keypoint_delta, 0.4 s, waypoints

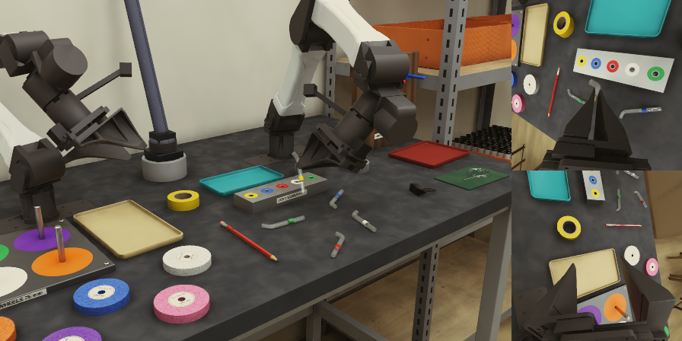R -222 278 915, 62 78 -5, 54 -47 -70, 75. L 87 330 978, -59 81 3, 67 47 57, 7. Camera 417, 0 33 94, 100 1 0

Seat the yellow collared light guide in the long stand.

L450493491472478515493494510
